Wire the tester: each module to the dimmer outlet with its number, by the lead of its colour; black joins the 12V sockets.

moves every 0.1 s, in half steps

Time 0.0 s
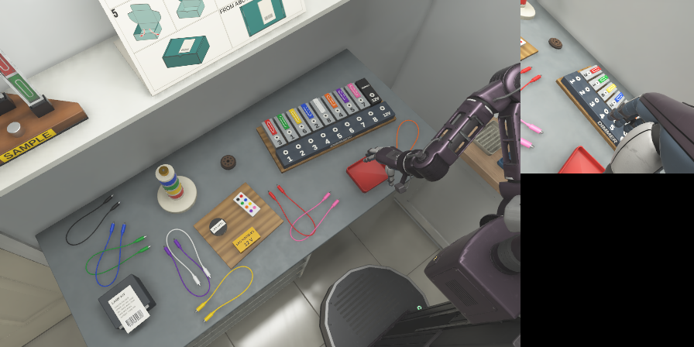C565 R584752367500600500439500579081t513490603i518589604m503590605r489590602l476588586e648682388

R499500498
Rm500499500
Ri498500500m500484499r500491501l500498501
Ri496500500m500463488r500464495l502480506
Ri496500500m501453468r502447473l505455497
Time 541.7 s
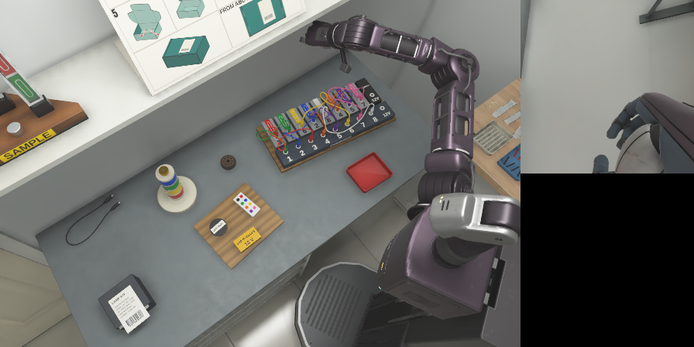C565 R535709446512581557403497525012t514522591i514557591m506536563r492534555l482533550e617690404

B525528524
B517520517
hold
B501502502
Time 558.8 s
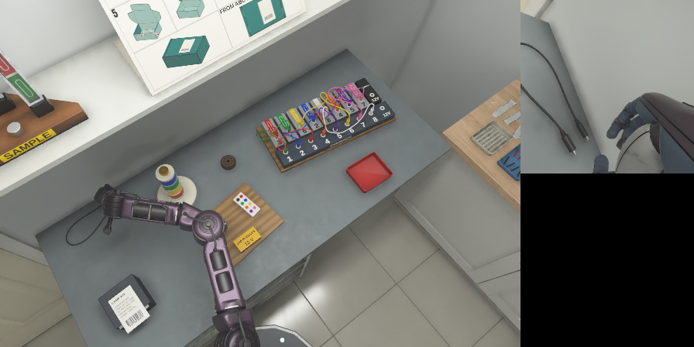C565 R378791361505598518414495550012t514522591i514557591m506536563r492534555l482533550e461756325

R482578564471542510500
R483564538478534510500
R488548519486522508500
R495526507494512506500
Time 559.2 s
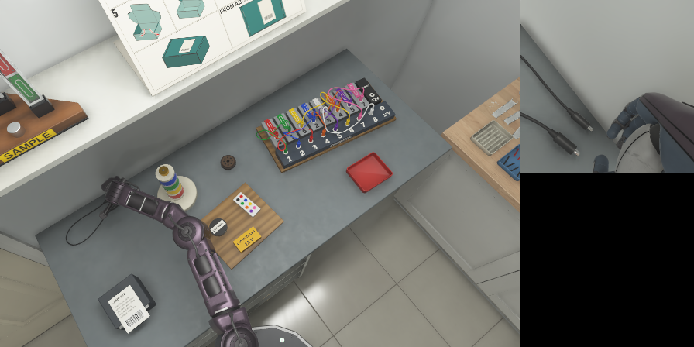C565 R375804369501600501427500569012t514522591i514557591m506536563r492534555l482533550e451755321

hold
hold
hold
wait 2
R504498495
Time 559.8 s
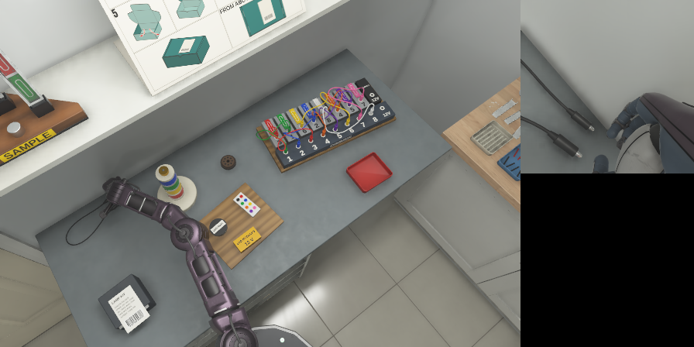C565 R374805370500600501429499570012t514522591i514557591m506536563r492534555l482533550e450756320

hold
R505498497
hold
hold
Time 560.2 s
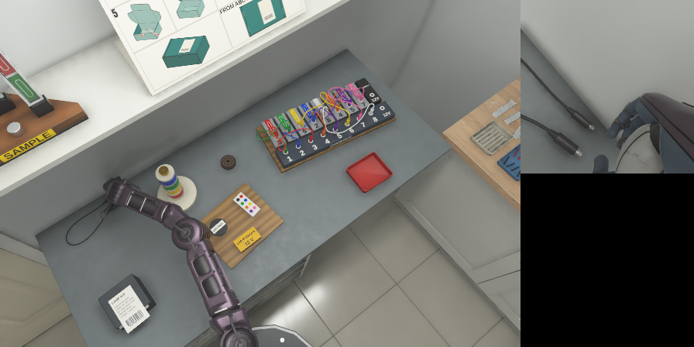C565 R375805370500600501429499570012t514522591i514557591m506536563r492534555l482533550e451756321

hold
R491512484498498501500
R481526472498494501500
R472542463500492500500
R473548465
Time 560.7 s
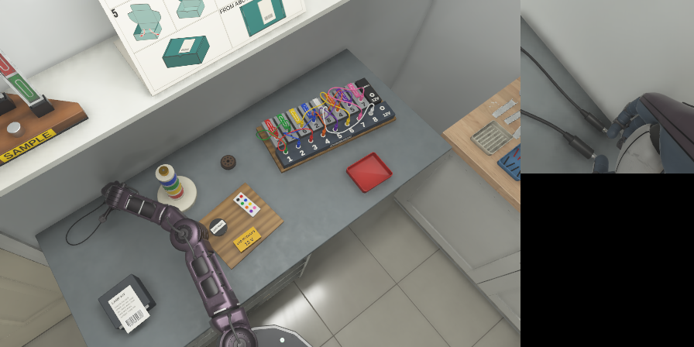C565 R372809366500600500427500568012t514522591i514557591m506536563r492534555l482533550e449757320

R481542476500496500500
R495530487
R501514495
R502504496
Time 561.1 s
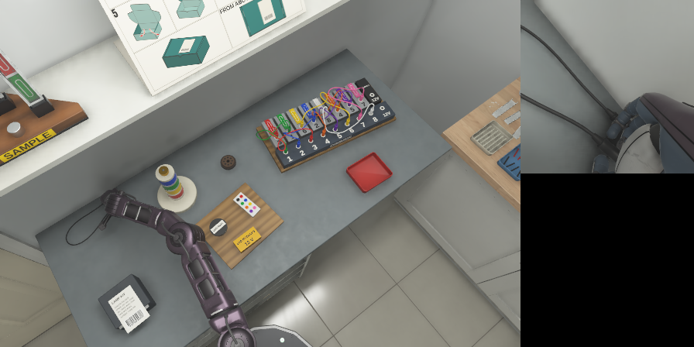C565 R369816364500600500426500567012t514522591i514557591m506536563r492534555l482533550e447759319

hold
hold
hold
Rt500505500i500496501
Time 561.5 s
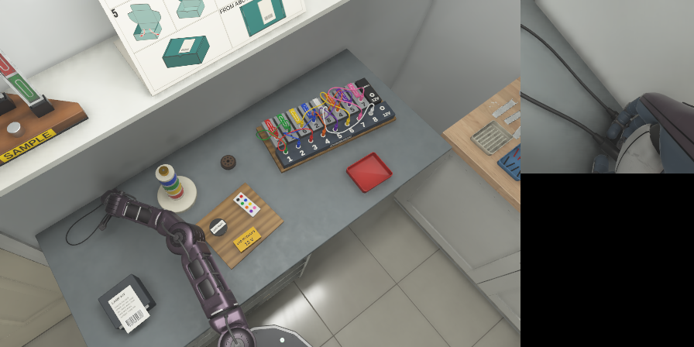C565 R369816363500600500426500567012t514522591i514557591m506536563r492534555l482533550e446759319

hold
Ri500495500
Ri500495500
Ri501495500
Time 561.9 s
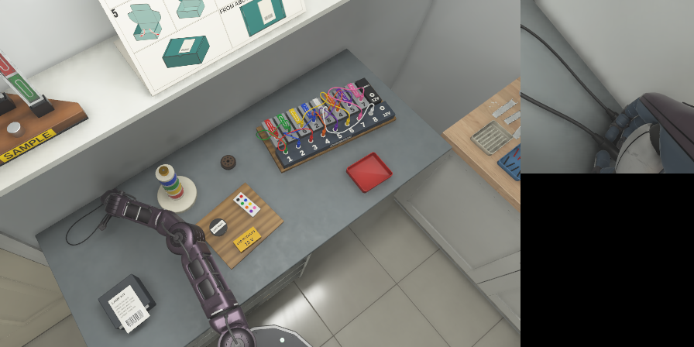C565 R369816363500600500426500567004t514527591i515551592m506536563r492534555l482533550e446759319

Rt500496500i501495500
Rt500498499i500499499
Rt500503498i500498498m500500499r500500499l500500499
Rt501508497i501495497m500500497r500500497l501500498
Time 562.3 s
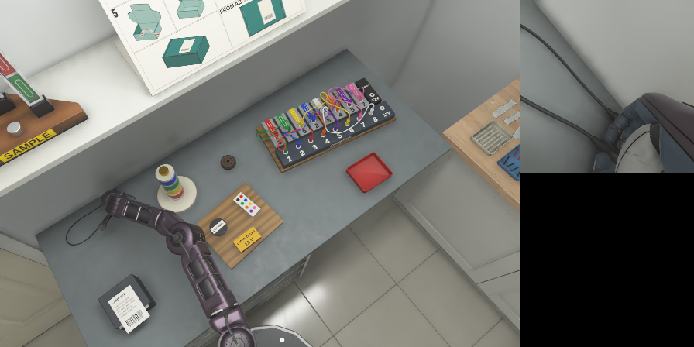C565 R369816363500600500426500567005t514525590i515548592m506536563r492534555l482533550e446759319

Ri501494497
Ri501494497m500500497l501500498
Rt501506498i501494497m500500497r500500498l500500498
R502496496r500500498
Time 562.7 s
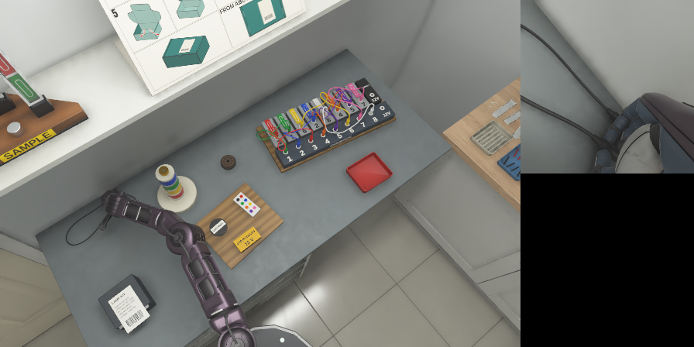C565 R369816363500600500426500567002t515528590i516547591m506537558r492533552l483533547e446759319

R501492497m500500497r500500498l500500498
R502486499
R501482497m500500497r500500498l500501498
R502484496
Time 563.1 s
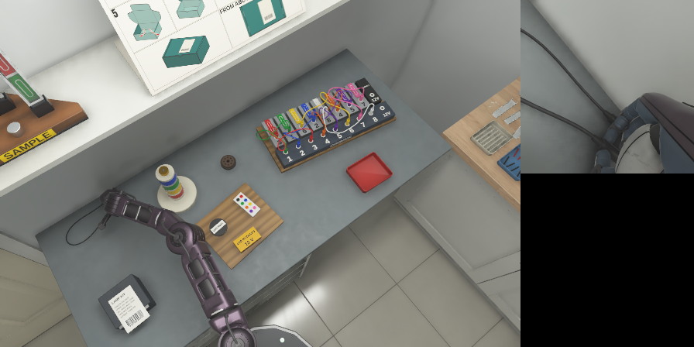C565 R369814364500600500426500567002t515528590i516547591m506537555r492533550l482533545e447759319

R502490496
Rm500501498r500501499l500501499
hold
hold
R502496496r500501499l500501499
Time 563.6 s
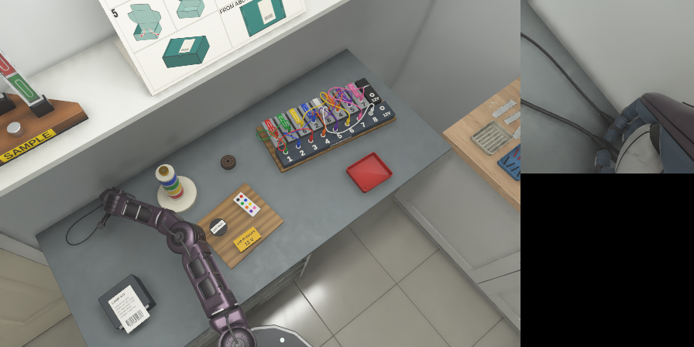C565 R369813364500600500426500567003t515528590i516547591m506538553r492534548l482535543e447759319

R502486496e496484498
R501474497e496472498
R501458497e496460498
R502448496r499501499e500458500
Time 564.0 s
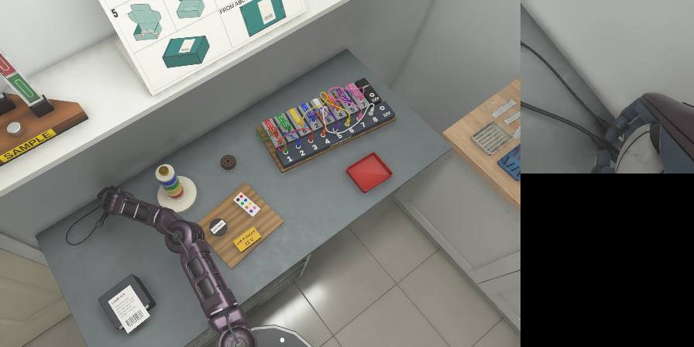C565 R369809364500600500426500567003t515528590i516547591m506538552r492535548l482536543e447754319

R503446498e500456500
R503450498e498458501
R503454498e498458501
R502452496e500454500
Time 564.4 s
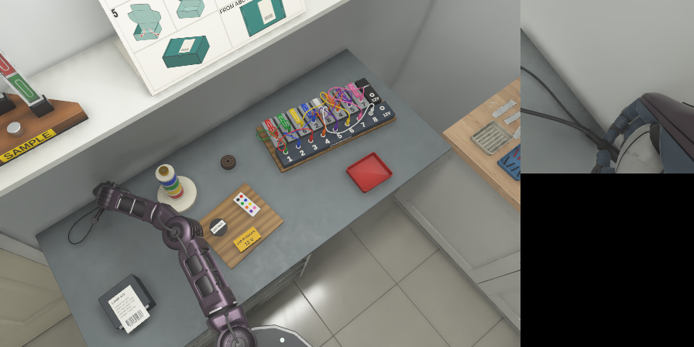C565 R369800364500600500426500567003t515528590i516547591m506538552r491536547l482536543e447746319

R502452496e497452499
R501452497e499456498
R501452497e497456499
R502448496e500452500
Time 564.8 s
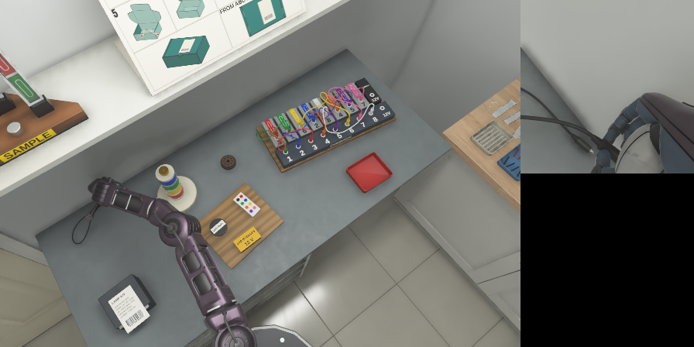C565 R369791364500600500426500567003t515528590i516547591m506538552r491536547l482536543e447737319

R502446496e500450500
R502446496e497450499
R503450498e497452499
R501452497e497454499
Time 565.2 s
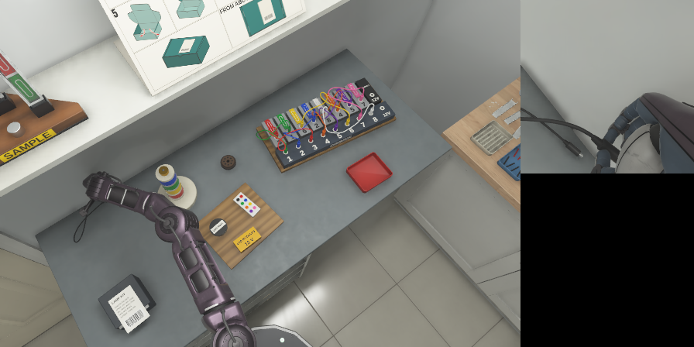C565 R369781364500600500426500567003t515528590i516547591m506538552r491536547l482536543e447727319

R502450496e497452499
R502454496e497456499
R502460496e500464500
R502466496e496466500
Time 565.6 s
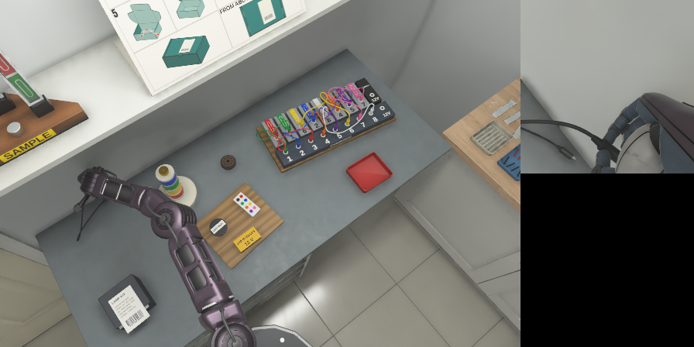C565 R369773363500600500426500567003t515528590i516547591m506538552r491536547l482536543e447719319

R503476498e496472500
Re495482499
hold
hold
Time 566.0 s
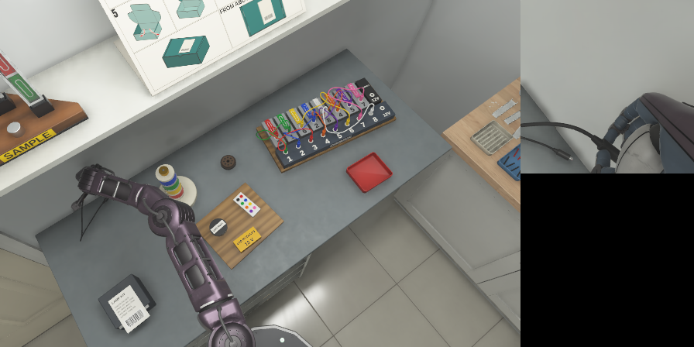C565 R369771364500600500426500567003t515528590i516547591m506538552r491536547l482536543e447715319

R501496497
hold
hold
R504492486501498502500t501513493i502488494m500500501r500500501l501499501
R503482470504496502500t503521486i504481487m500500502
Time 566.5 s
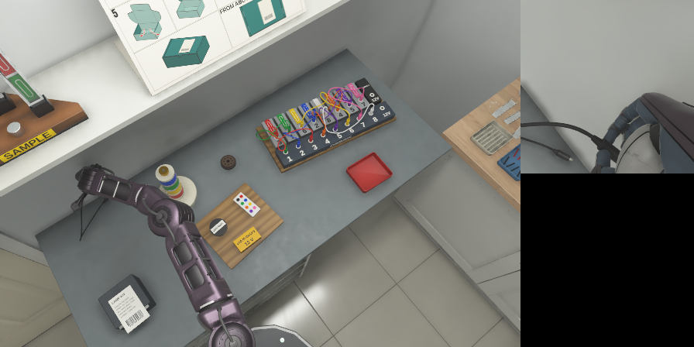C565 R369770363500600500425500567002t514528590i516547591m506538553r491536547l482535543e447715319

R507466440506490506500t504524484i505479484m500500501
R509448409508484509500t504524484i504478483
R509434384508480514500m500500499r500501499l500500499
R505424370509480516500i505478482
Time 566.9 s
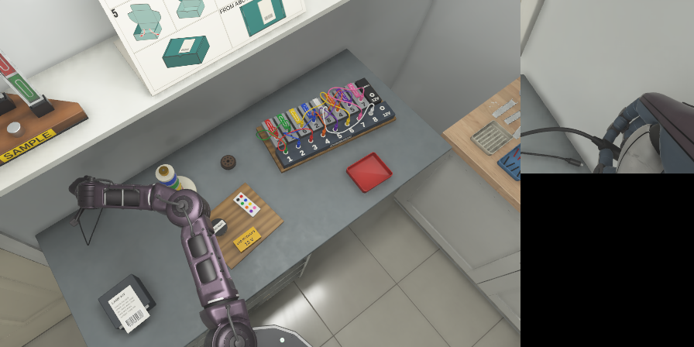C565 R370762349494600505420492560000t513530589i516547592m506538554r491536548l482535543e458714324

R498420367509480516500
R496418366509478516500
R499416368509478516500
R509412372509478516500
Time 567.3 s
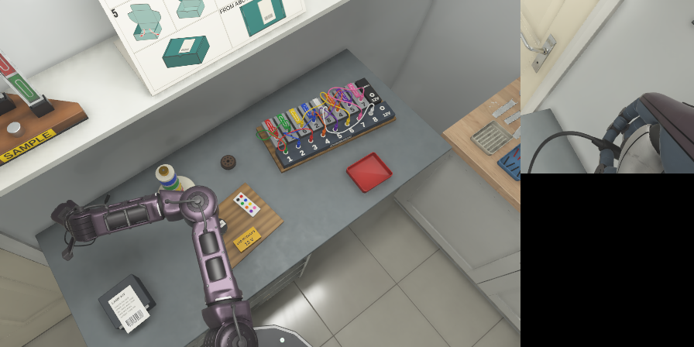C565 R369747325482598510414480548000t512530589i516547592m506538553r491536547l482535543e463714325

R517408374506478515500
R522406378506478515500
R522406378506478515500
R519404378506478518500e477464488
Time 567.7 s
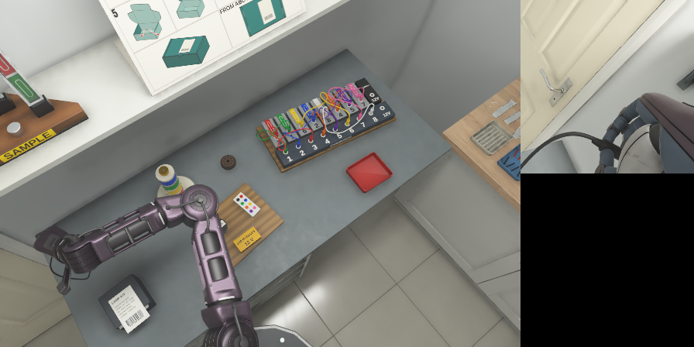C565 R372730303471595512412468534000t512530589i516547592m506538553r491536547l482535543e462711325

R513404376505478516500e470452485
R510402378505478516500t507523485i506478481e465444479
R508402379504478519500e461440472
R509402381504476519500e468430470
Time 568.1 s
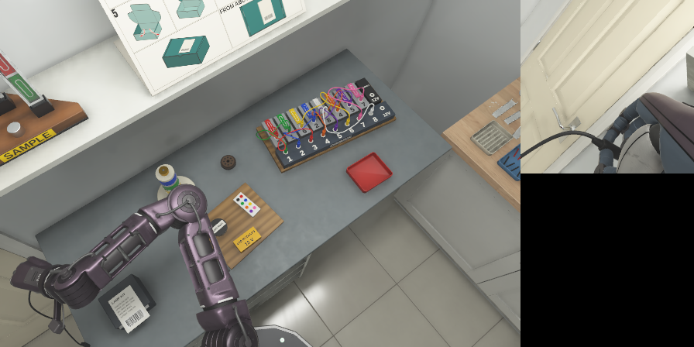C565 R374712280458590510412457521000t513530589i516547592m506538553r491536547l482535543e455701321

R510404383502476520500e480418465
R511400385503474521500e488410460
R512402386501472525500e493422460
R511400387500468528500e490438464
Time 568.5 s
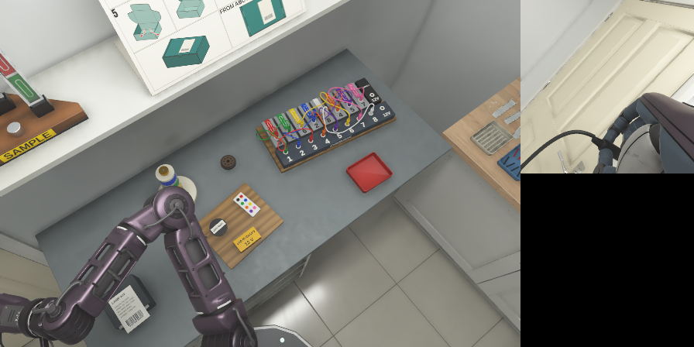C565 R375693259445583504417445506000t513530589i516547592m506538553r491536547l482535543e452685313

R510410399498464532500e488468475
R508422414497462534500e488492488
R506444439497466530500
R505466460497472523500
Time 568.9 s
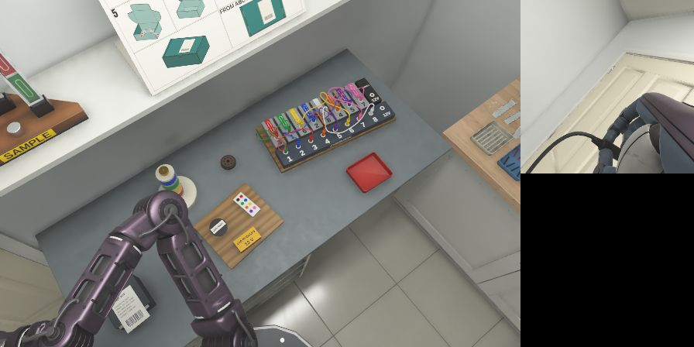C565 R376678242430571489430429489000t513530589i516547592m506538553r491536547l482535543e450680310

R502482480496484514500
hold
R501498497499498503500
R501500497
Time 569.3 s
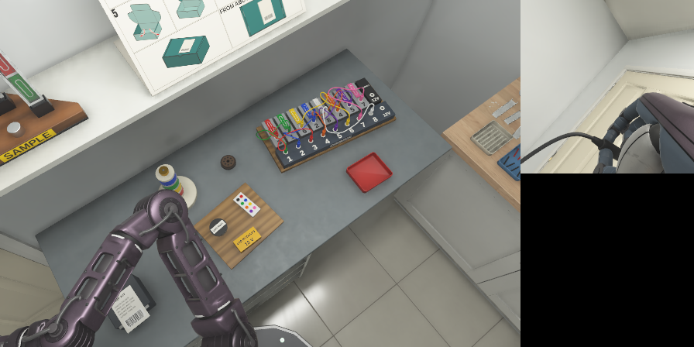C565 R376675239427566482436425485000t513530589i516547592m506538553r491536547l482535543e450682310

hold
hold
hold
hold
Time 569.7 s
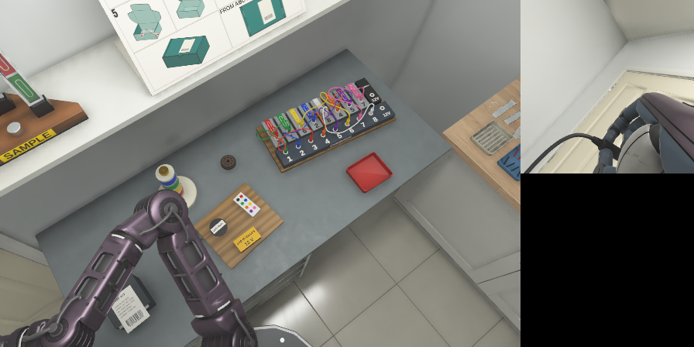C565 R376675239427566482436425485000t513530589i516547592m506538553r491536547l482535543e450682311

Rt506523486i506478480 B499500499
B496497495
B490494486
B482489476
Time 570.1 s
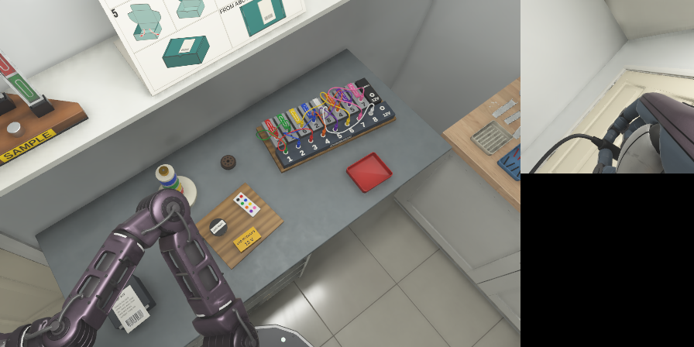C565 R377676242427566484435425485000t514529589i516546591m506538553r491536547l482535543e453682313

B474485466
B467481457
B460478448
B454475440
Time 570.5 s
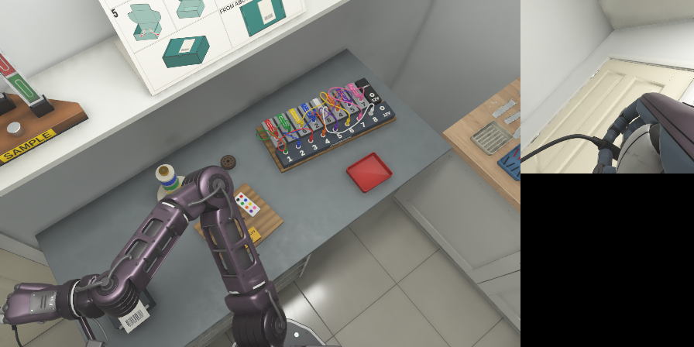C565 R391675261426566491434425492000t514529589i516546591m506538553r491536547l482535543e477682326

B449472433
B445470428
B440468422
B436467417
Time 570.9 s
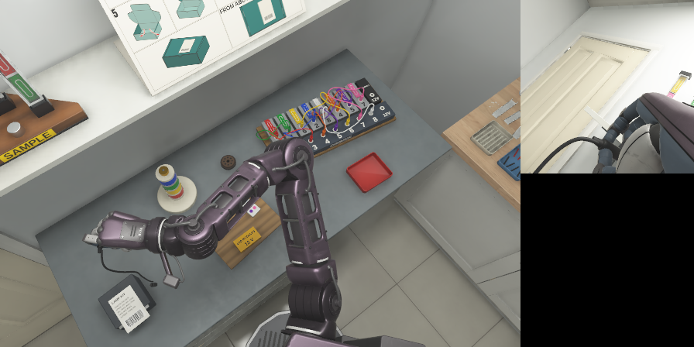C565 R428676299425566507434425507000t514529589i516546591m506538553r491536547l482535543e522682342

B435466416
B433465413
B433466414
B433466414
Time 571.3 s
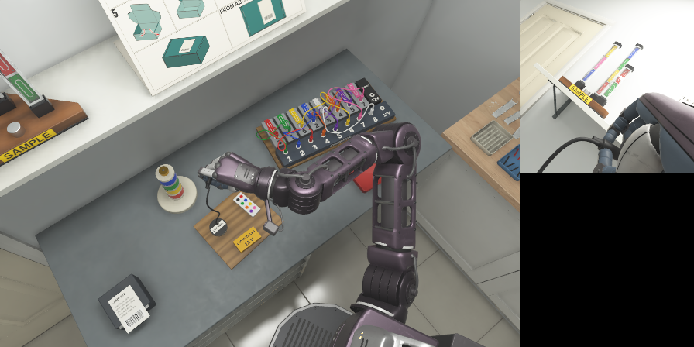C565 R479676330429566525438425522000t514529589i516546591m506538553r491536547l482535543e580682349

B436467417
B438467419
B440469423
B445471429
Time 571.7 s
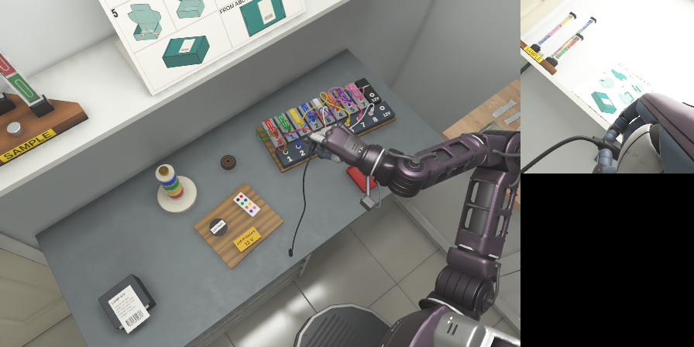C565 R532675347437566541445425536000t514529589i516546591m506538553r491536547l482535543e634682343

B451473435
B456475442
B462479451
B469483459
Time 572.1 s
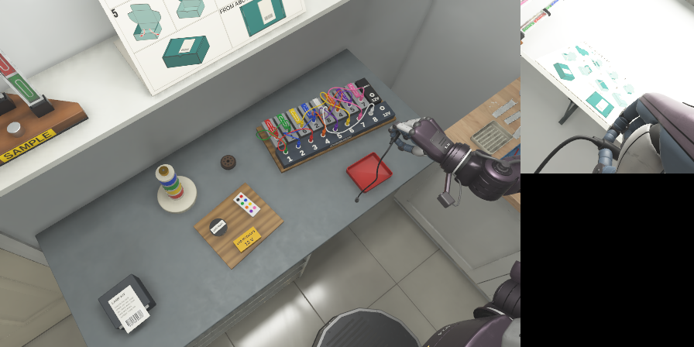C565 R573675351445566551452425545000t514529589i516546591m506538553r491536547l482535543e672682330

B477486468
B484490478
B491494488
hold
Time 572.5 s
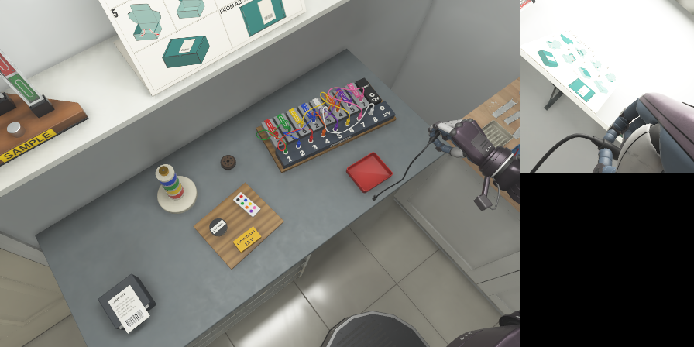C565 R590675351448566555455425548000t514529589i516546591m506538553r491536547l482535543e687682323

hold
hold
Rt506523486i506478479
hold
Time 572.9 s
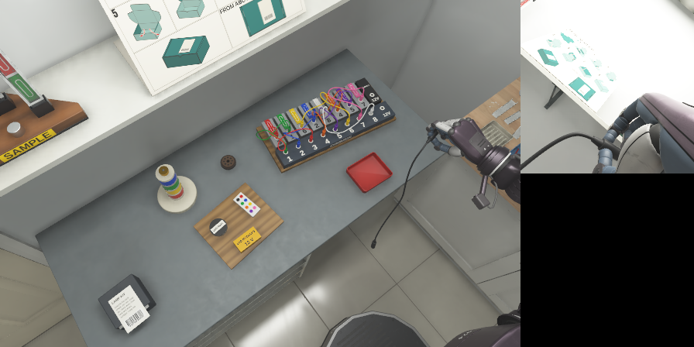C565 R589676352449566555455425548000t514529589i516546591m506538553r491536547l482535543e687682323

hold
hold
hold
hold
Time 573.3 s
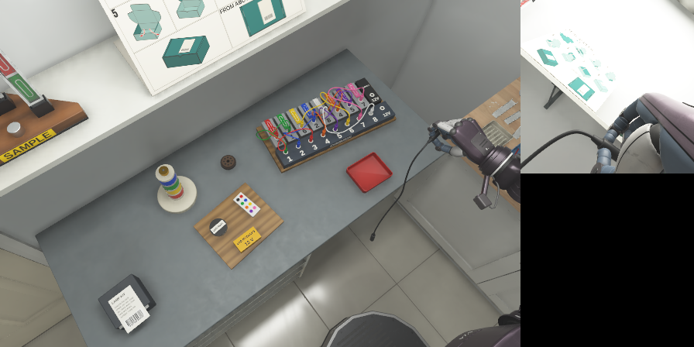C565 R589675351448566555455425548000t515529590i516546591m506538553r491536547l482535543e687682323

hold
hold
hold
hold
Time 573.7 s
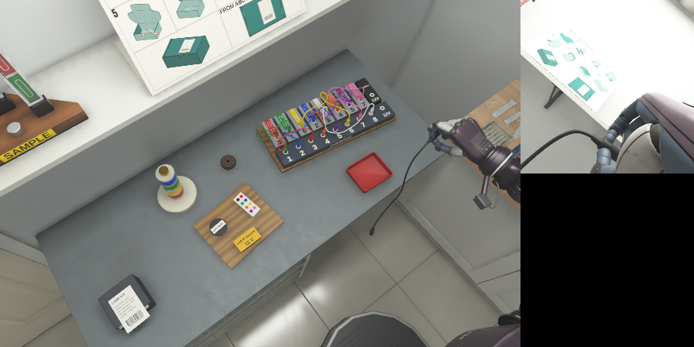C565 R589675351448566555455425548000t515529590i516546591m506538553r491536547l482535543e687682323

hold
hold
hold
R489494520
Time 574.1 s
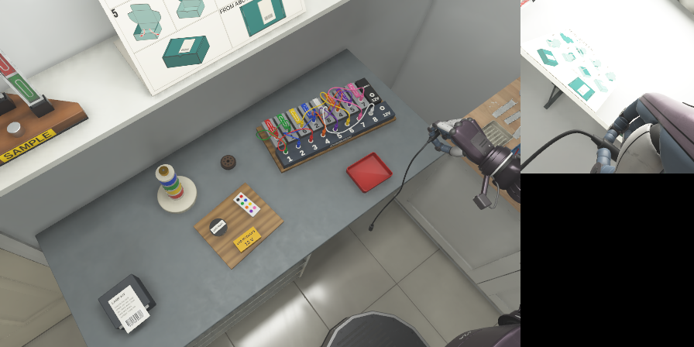C565 R589675351449566555455425548000t515529590i516546591m506538553r491536547l482535543e687682323

R477492548
R457494592
R442500619500498500500e446500527
R445508613e445500525
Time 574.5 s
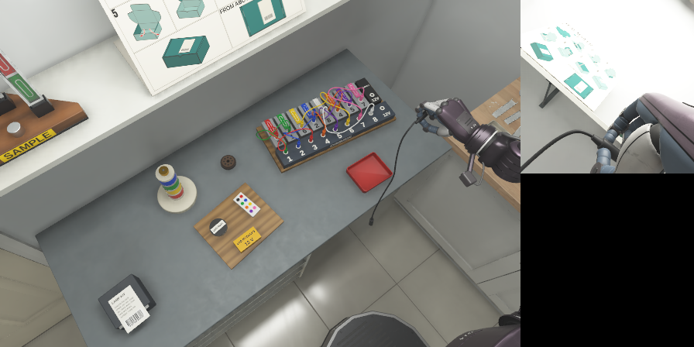C565 R583674366448567554454425548000t515529590i516546591m506538553r491536547l482535543e681682326

R459510584
R480508542
hold
hold
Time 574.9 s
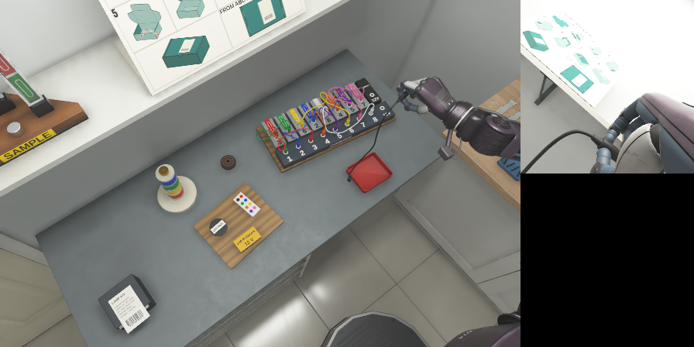C565 R577676378448566554454425548000t515529590i516546591m506538553r491536547l482535543e675682329

hold
hold
hold
hold
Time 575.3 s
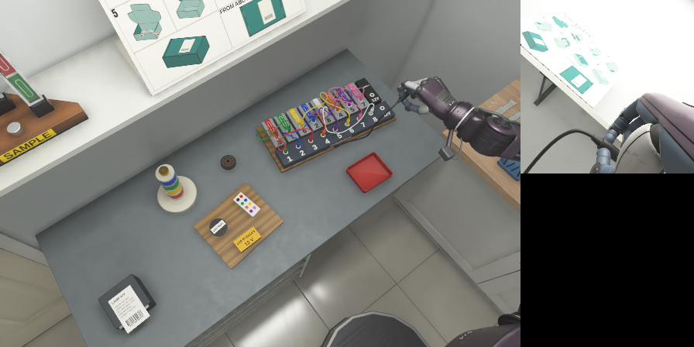C565 R578676377448566554454425548000t516529590i516546591m506538553r491536547l482535543e675682329

hold
hold
hold
hold
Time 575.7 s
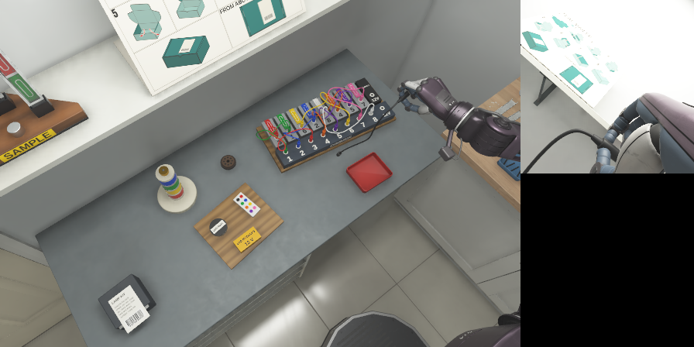C565 R578676377448566554454425548000t516529590i516546591m506538553r491536547l482535543e675682329

hold
R496514498
R494534497
R489570497
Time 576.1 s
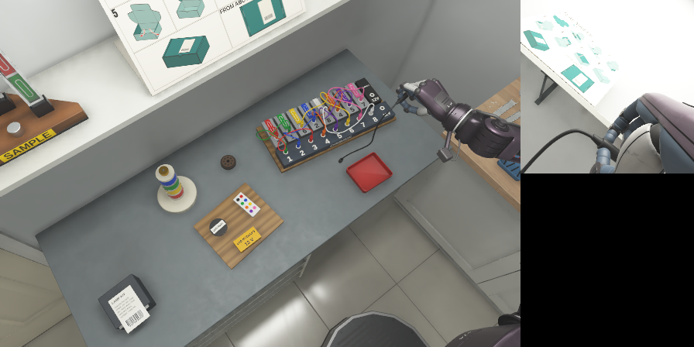C565 R577679377448566554454425548000t516529590i516546591m506538553r491536547l482535543e675684330

R485600497
R483622498e501556522
R482632497
R481632495
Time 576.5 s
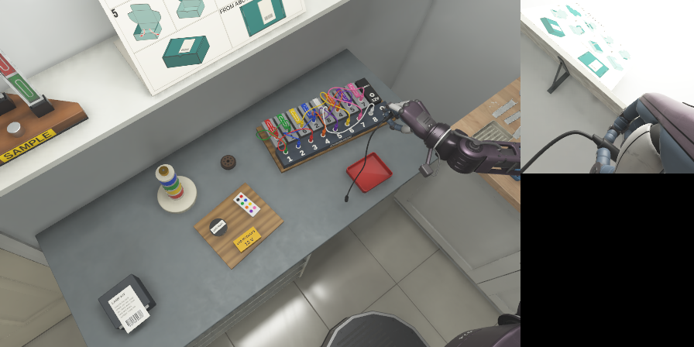C565 R575699378448566554454425548000t516529590i516546591m506538553r491536547l482535543e675694334

R485634497
R500626507e502568515
R521614516e519560505
R552592530497502495500
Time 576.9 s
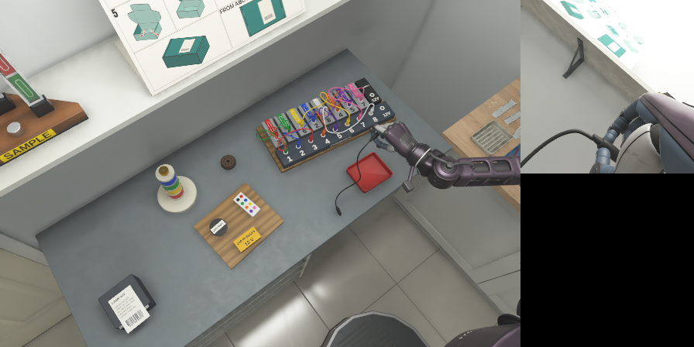C565 R574723379448566554454425548000t516529590i516546591m506538553r491536547l482535543e675707337

R578572542490504492500
R598548554480508482500
R606538559468510473500e551466472
R610538561458514464500t503523487e534446475
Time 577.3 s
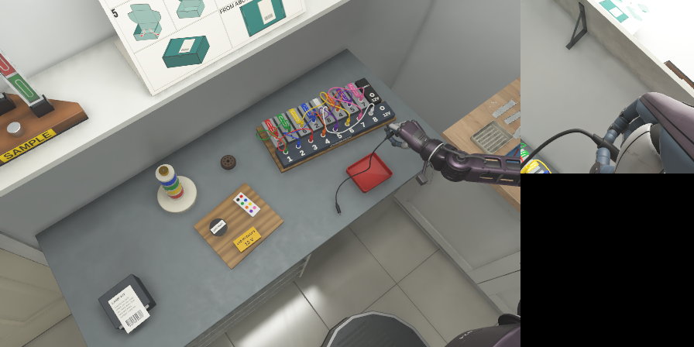C565 R591736388458577548449436558000t516529590i516546591m506538553r491536547l482535543e685708333

R610550561454516462500e520462483
R602570556455516463500e507494496
R593590552458514467500e496514505
R582610545462514471500e487524510
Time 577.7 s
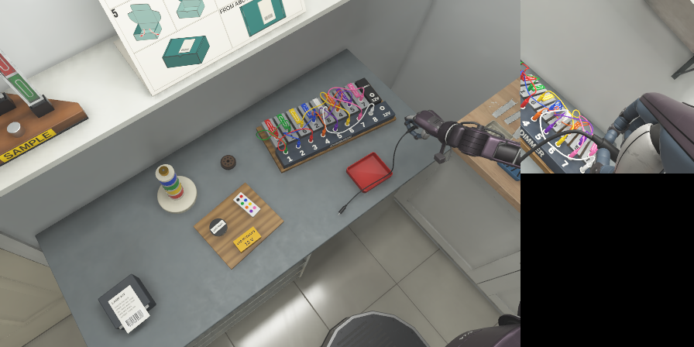C565 R612749399481595526445468577001t516529590i516546591m506538553r491536547l482535543e688705332

R571620538467512475500
R558632531473510481500
R547638526478508485500
R536644518482506490500
